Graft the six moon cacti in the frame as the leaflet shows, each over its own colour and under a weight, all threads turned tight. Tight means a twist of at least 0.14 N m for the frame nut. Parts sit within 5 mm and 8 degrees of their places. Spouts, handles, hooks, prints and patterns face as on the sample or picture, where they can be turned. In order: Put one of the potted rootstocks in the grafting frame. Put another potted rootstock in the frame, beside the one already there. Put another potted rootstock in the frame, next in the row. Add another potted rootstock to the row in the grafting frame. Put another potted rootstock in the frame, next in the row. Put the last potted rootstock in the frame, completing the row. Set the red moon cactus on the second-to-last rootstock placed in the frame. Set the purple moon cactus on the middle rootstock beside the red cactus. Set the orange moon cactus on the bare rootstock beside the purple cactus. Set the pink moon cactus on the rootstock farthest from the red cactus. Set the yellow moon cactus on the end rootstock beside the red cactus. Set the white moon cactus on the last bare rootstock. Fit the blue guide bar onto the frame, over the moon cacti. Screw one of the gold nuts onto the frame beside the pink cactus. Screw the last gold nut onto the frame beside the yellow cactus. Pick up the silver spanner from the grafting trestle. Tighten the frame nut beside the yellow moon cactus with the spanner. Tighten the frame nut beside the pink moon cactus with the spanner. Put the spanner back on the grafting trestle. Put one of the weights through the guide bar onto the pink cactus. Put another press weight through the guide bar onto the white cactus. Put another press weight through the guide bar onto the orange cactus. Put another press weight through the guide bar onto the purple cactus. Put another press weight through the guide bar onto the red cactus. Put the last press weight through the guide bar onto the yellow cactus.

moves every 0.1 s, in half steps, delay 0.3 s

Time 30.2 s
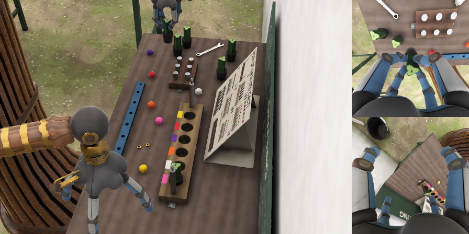C545 R449737411500600500517500598195t500390679i609500679m500609679r391500679e346679407 L485778673500600500553500415028t500523679i524500679m500476679r476500679e408710740

L506508392i492501496m501507497
L504508394
L504508394499498499500
L504508394
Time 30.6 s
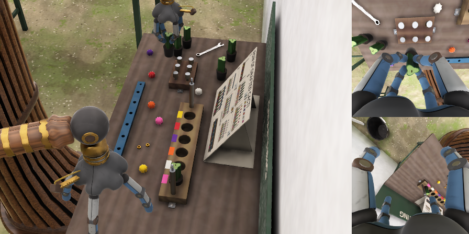C545 R449737411500600500517500598195t500390679i609500679m500609679r391500679e346679407 L486780652500600501554501416028t500523679i524500679m500476679r476500679e421713733

L503506392e576520426
L503506392
L504508394
L506508395
